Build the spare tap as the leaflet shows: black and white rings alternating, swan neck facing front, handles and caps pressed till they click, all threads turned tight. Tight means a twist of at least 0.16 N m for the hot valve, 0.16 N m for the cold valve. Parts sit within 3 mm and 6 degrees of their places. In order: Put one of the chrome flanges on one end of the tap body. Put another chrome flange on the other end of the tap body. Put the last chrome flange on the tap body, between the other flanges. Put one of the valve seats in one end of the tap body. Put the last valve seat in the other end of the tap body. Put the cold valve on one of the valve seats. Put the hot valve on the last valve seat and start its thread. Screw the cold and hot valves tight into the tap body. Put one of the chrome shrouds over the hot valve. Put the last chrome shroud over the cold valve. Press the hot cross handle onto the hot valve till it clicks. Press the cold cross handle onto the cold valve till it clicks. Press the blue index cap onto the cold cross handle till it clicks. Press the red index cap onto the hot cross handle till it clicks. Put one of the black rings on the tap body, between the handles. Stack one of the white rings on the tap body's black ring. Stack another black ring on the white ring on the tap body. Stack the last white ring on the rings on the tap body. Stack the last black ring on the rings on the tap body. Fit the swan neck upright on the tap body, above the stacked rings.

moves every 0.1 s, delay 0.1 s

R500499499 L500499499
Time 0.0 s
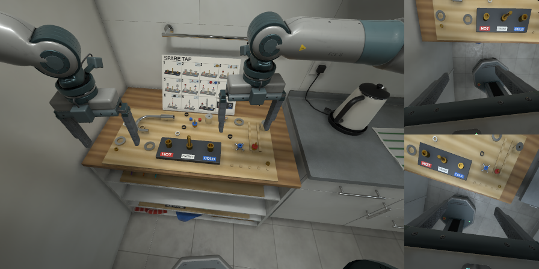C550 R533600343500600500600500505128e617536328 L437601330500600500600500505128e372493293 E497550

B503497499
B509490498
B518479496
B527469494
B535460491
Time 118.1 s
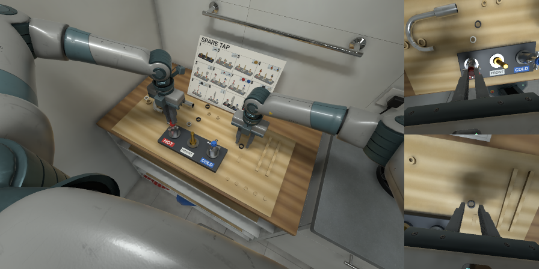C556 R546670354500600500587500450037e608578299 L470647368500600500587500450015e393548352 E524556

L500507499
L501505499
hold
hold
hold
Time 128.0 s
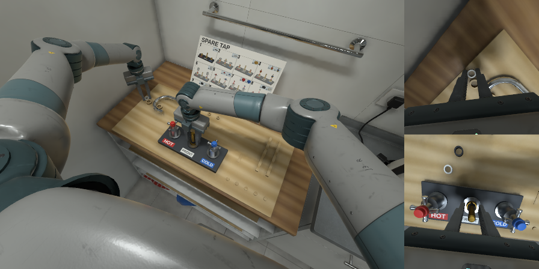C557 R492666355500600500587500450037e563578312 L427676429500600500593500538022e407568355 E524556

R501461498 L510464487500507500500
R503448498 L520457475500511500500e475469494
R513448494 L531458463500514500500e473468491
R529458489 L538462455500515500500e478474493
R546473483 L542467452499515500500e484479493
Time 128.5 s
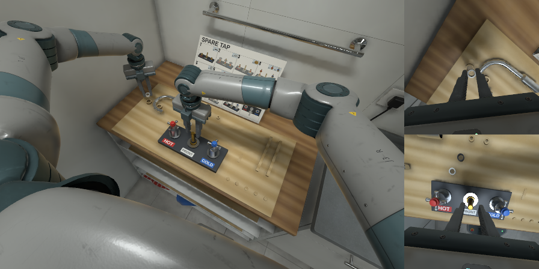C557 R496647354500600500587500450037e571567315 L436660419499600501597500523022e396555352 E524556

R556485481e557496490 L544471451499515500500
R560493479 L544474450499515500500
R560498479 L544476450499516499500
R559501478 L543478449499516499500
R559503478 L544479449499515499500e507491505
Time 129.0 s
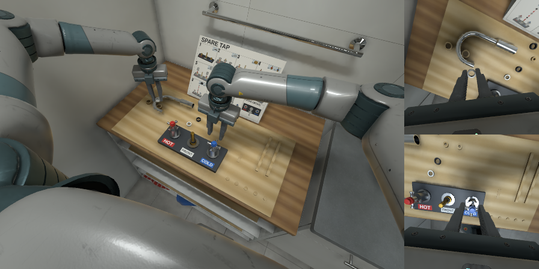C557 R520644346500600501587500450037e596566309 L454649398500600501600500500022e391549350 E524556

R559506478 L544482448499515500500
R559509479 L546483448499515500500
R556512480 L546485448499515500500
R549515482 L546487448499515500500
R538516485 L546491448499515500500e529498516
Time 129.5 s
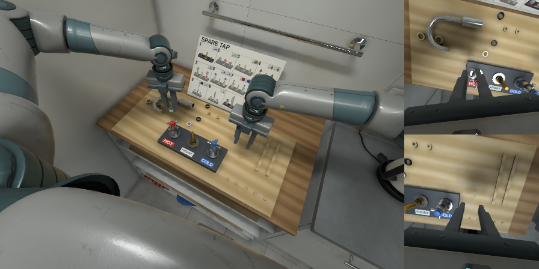C556 R544648338500600500587500450037e618567297 L473642377500600501597500478022e396546354 E524556

R525517490 L545496447499516500500e536499518
R514513494 L542502451499516500500
R506508497 L536509458500516500500
L527514468500514500500
L517517480500511500500
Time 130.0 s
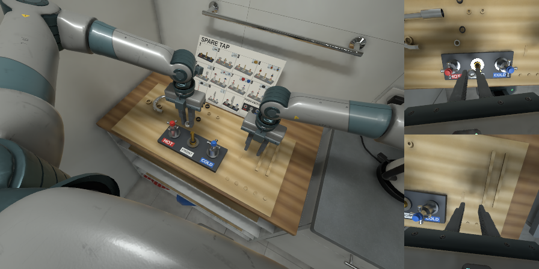C556 R550653335500600500587500450037e622569293 L490644357499600500590501456022e410548360 E524556

L508514490500507499500
L503509495
hold
hold
hold
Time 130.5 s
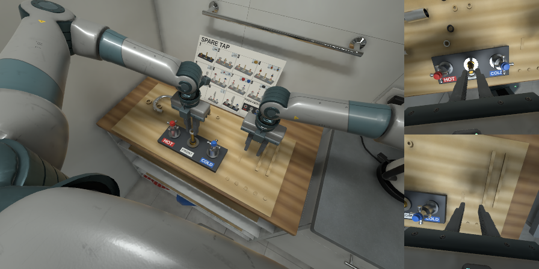C556 R550653335500600500587500450037e622569293 L492648355500600500587500450022e413550361 E524556

hold
hold
L500499500
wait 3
L500502500
L500505500
L500508500
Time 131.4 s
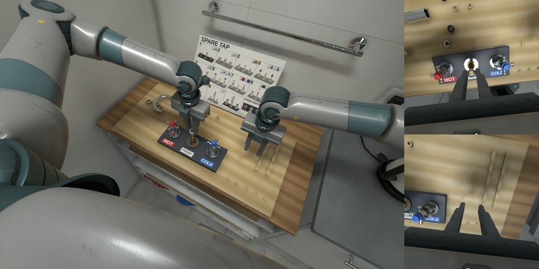C556 R550653335500600500587500450037e622569293 L492648356500600500587500450022e412551361 E524556

L500511499
L500516499
L500521499
L500523499
L500524499e508512501
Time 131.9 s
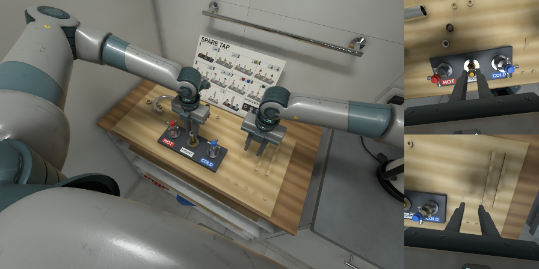C556 R550653335500600500587500450037e622569293 L492655356500600500587500450022e414555361 E524556

L500522499
L501520499
L500513499
hold
hold
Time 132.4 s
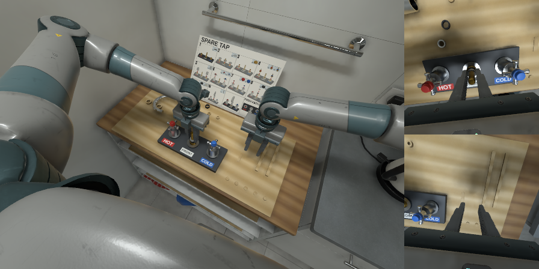C556 R550653335500600500587500450037e622569293 L492664356500600500587500450022e415559361 E524556

hold
L500499499500500501515
hold
hold
hold
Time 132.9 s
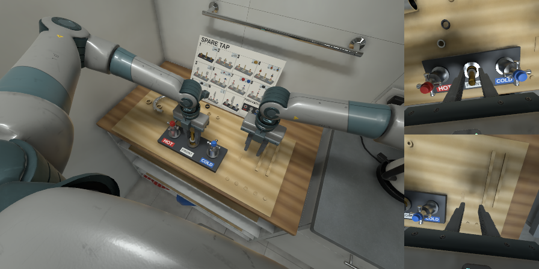C556 R550653335500600500587500450037e622569293 L491664356500600500587500450037e416559361 E524556

L501496499
L501484499
L501469499
L501452502
L502446507e493468501
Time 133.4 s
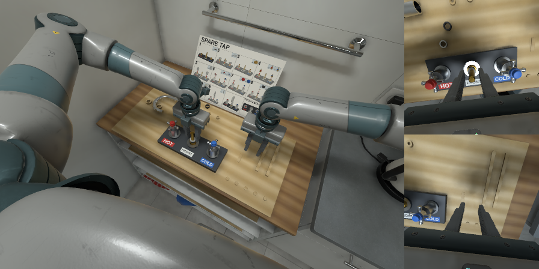C557 R550653335500600500587500450037e622569293 L492656356500600500587500450037e414555361 E524556

L505459526
L507482544
L509507557
L510523559
L509534556e525519506
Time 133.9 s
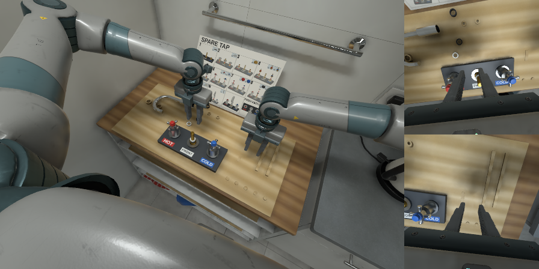C556 R551653335500600500587500450037e622569293 L495649374499600500587500450037e417550362 E524556

L508539551e529523506
L506541542e526523504
L505539532e525524503
L504532520
L503524510
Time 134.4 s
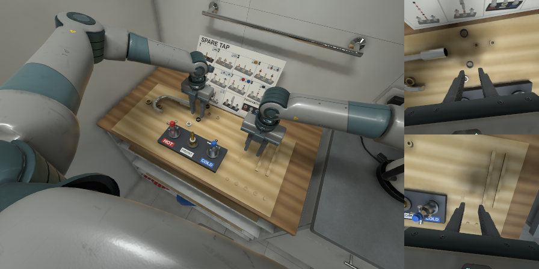C557 R550653335500600500587500450037e622569293 L497666391499600499587500450037e427559364 E524556

L501514504
hold
hold
hold
L500508498
L499516498
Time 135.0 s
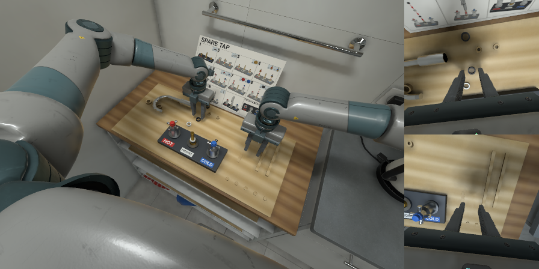C557 R550653335500600500587500450037e622569293 L497670393500600500587500450037e428562364 E524556

L499520498
L500515498
L501508499
hold
hold
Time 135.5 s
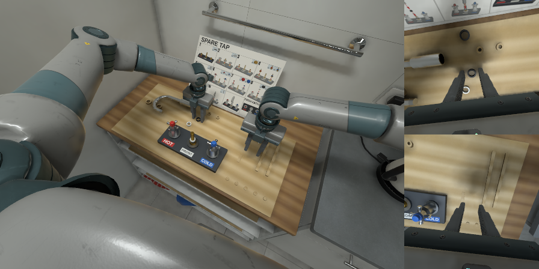C557 R550653335500600500587500450037e622569293 L497676393500600500587500450037e429566363 E524556

L500498498500500500472
hold
hold
hold
L500497499
L500485497
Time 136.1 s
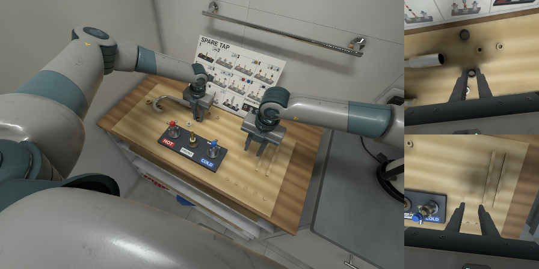C557 R550653335500600500587500450037e622569293 L497676392500600500587500450023e429566363 E524556

L500471493e494483502
L498460484e488476502
L496457473e482475500
L495457465e481475499
L495459461
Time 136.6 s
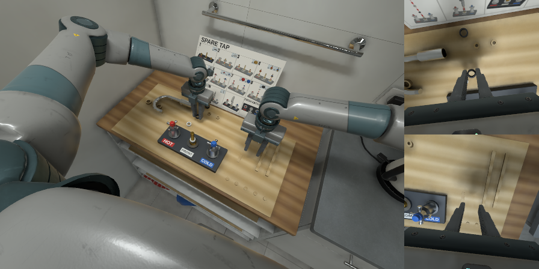C557 R550653335500600500587500450037e622569293 L496663387500600501587500450023e422556363 E524556

L495461459
L494464457
L494467455
L494472453
L494482453
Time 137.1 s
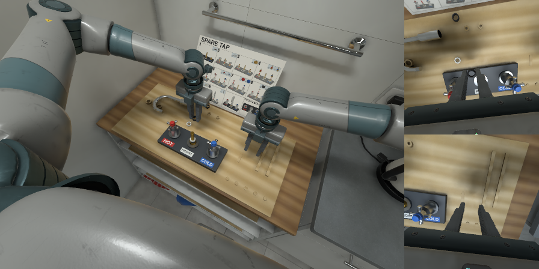C556 R550653335500600500587500450037e622569293 L494648369500600501587501450023e414549362 E524556

L495493456e494499498
L496505468e500503500
L498512481
L499512493
hold
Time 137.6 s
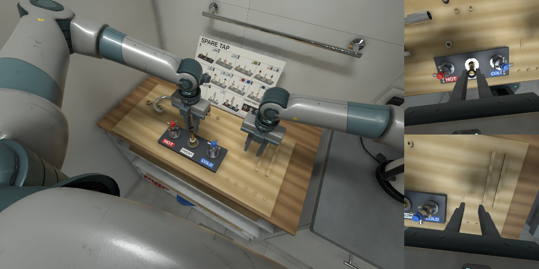C556 R550653335500600500587500450037e622569293 L492647356500600500587500450023e413550361 E524556

hold
hold
hold
L501501498
L500504498
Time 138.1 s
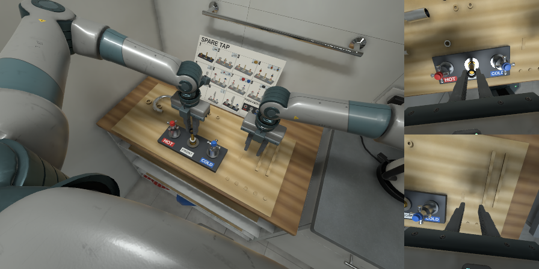C556 R550653335500600500587500450037e622569293 L492648356500600500587500450023e413550361 E524556

L500508498
L500510499
L501514499
L500516499
L500518499
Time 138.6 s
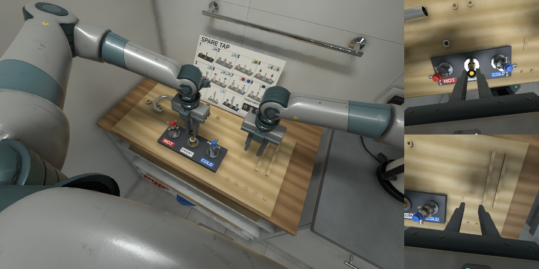C556 R550653335500600500587500450037e622569293 L492653355500600500587500450023e414553361 E524556

L500519499
L500519498
L500518498
L500512499
hold
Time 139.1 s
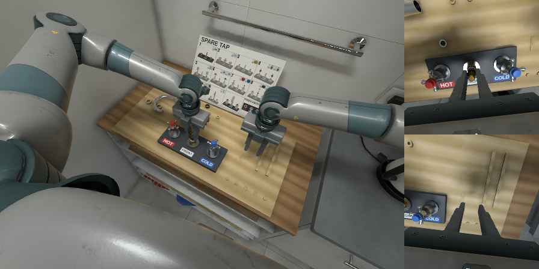C556 R550653335500600500587500450037e622569293 L492661355500600500587500450023e415558361 E524556

hold
hold
L500499498500500500514
hold
hold
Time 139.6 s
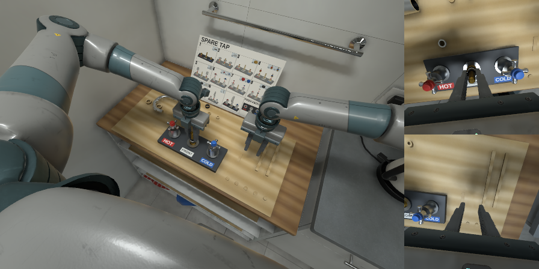C556 R550653335500600500587500450037e622569293 L491662355500600500587500450037e415558361 E524556

hold
L501497499
L501484499
L501470500e496482501
L499458506e492475500
L498457514e493472500
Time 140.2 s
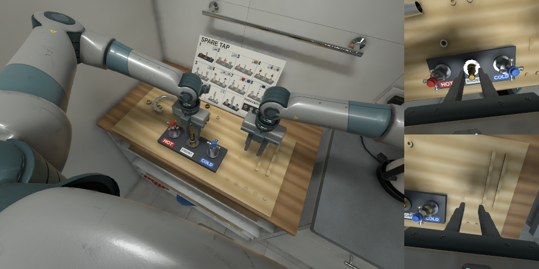C557 R550653335500600500587500450037e622569293 L491655356500600500587500450037e413554361 E524556

L495468529
L492484542
L490501550500500500500
L490515551
L491528545
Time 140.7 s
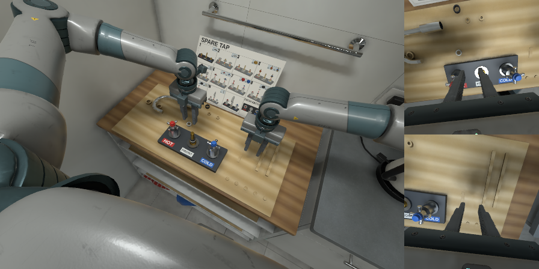C556 R550653335500600500587500450037e622569293 L488649373500600499587500450037e410549360 E524556

L492537537e512518503
L495542525
L497542516
L498536507
L500527503
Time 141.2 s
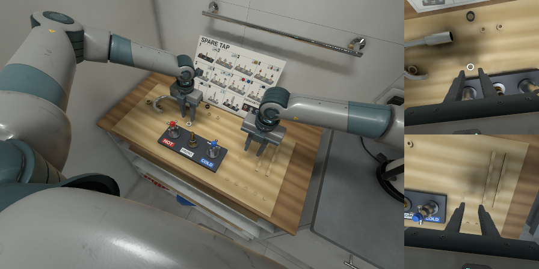C557 R550653335500600500587500450037e622569293 L486666385500600499587500450037e415558361 E524556

L501515500
hold
L500500499
hold
hold
hold
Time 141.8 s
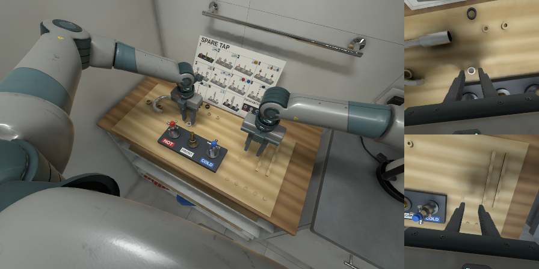C556 R550653335500600500587500450037e622569293 L486670385500600500587500450037e415560361 E524556

L500507499
L500515499
L500519498
L500515499
L500508499
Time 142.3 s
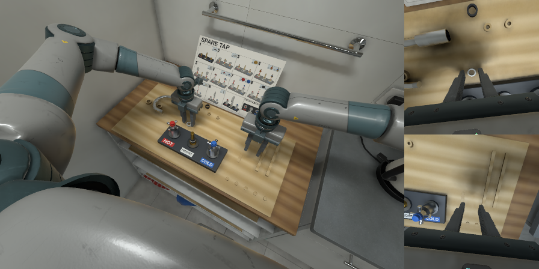C557 R550653335500600500587500450037e622569293 L486675385500600500587500450037e417564361 E524556

hold
hold
L501499498500500500473
hold
hold
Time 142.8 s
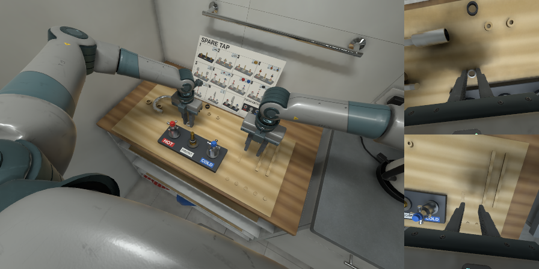C556 R550653335500600500587500450037e622569293 L486676385500600500587500450022e417564361 E524556

hold
L500496499e504497502
L501484498e500490502
L501469497e496482502
L502453490e491476501
L503445482e489473500
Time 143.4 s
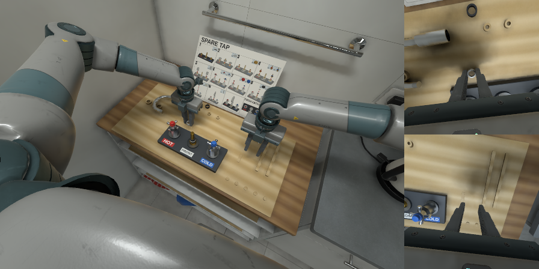C557 R550653335500600500587500450037e622569293 L486670385500600500587500450022e415559361 E524556

L506443471e488473499
L508447462e491476499
L510455453e496479500
L511464448
L511478448
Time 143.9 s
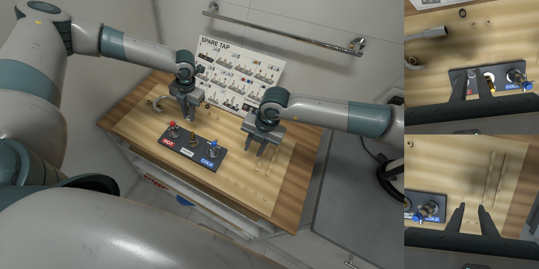C556 R551653335500600500587500450037e622569293 L489648371500600501587500450022e410548360 E524556

L510492453
L507505466
L504512479
L502511490
hold
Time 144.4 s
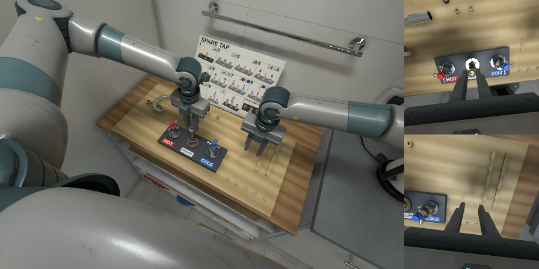C556 R550653335500600500587500450037e622569293 L492647356500600500587500450022e413550361 E524556

hold
L500499499
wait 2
L500501499
L500504499
L500508499
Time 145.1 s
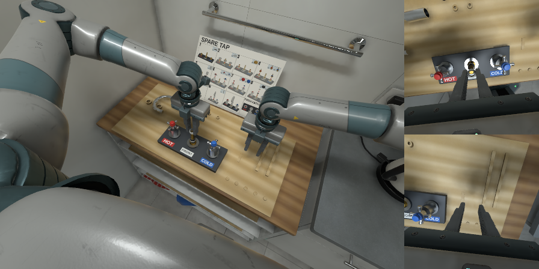C556 R550653335500600500587500450037e622569293 L492649355500600500587500450022e413551361 E524556

L500511499
L500516499
L500521499
L501523499
L501521499e506511501
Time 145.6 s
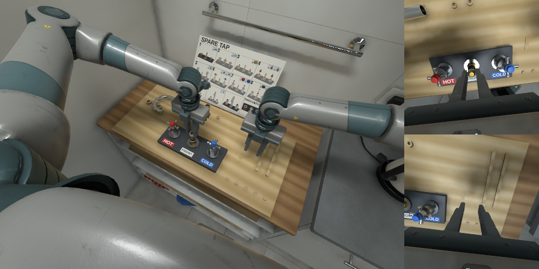C556 R550653335500600500587500450037e622569293 L491655356500600500587500450022e414555361 E524556

L501513498e506507501
Le504502501
hold
hold
L500499499
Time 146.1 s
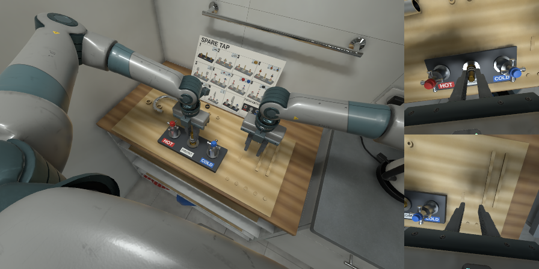C556 R550653335500600500587500450037e622569293 L492660355500600500587500450022e415557361 E524556

L500499499500500500515
hold
hold
hold
L500496499
L500484499
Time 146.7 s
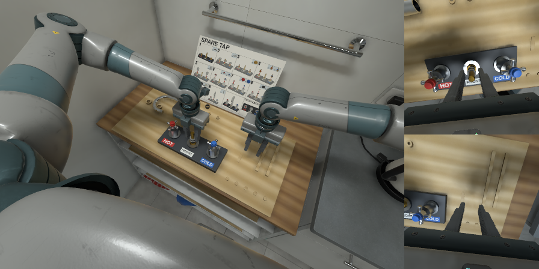C556 R550653335500600500587500450037e622569293 L491660355500600500587500450037e415557361 E524556

L501470500
L503460507
L507460517
L511473533e508483504
L514490545e516491506
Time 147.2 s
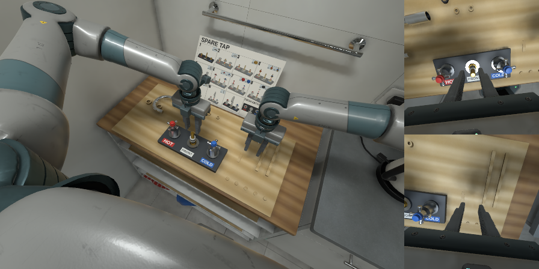C556 R551653335500600500587500450037e622569293 L493647361500600500587500450037e414549362 E524556

L516505552e522501507
L517513553e527506508
L516517553
L516519552
L516521551
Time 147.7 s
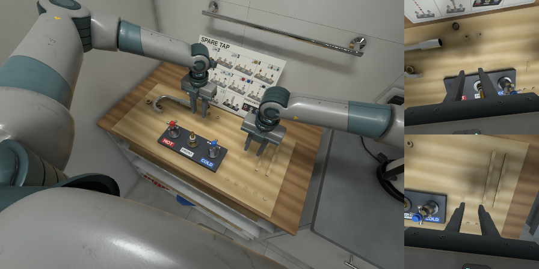C557 R550653335500600500587500450037e622569293 L500651384500600499587500450037e424551364 E524556

L516523550
L515525550
L515526549e541522502
L514526545
L512525538
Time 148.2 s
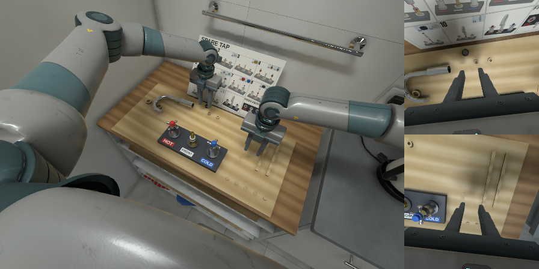C557 R550653335500600500587500450037e622569293 L506662405500600499587499450037e439560366 E524556

L509522528
L505517519
L503510509
L501504503
hold
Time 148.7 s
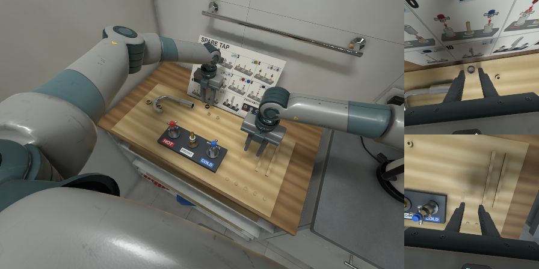C557 R550653335500600500587500450037e622569293 L509669414500600499587500450037e448566365 E524556

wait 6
L500498498
hold
hold
hold
L499508499
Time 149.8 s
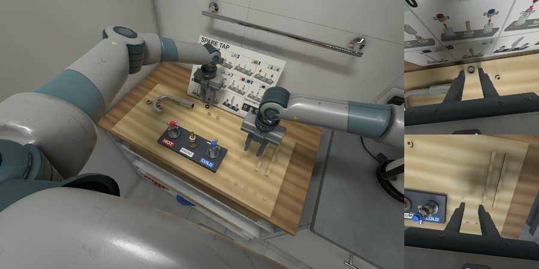C557 R550653335500600500587500450037e622569293 L509670414500600500587500450037e448566365 E524556

L499516499
L499520498
L500514499
L500507499
hold
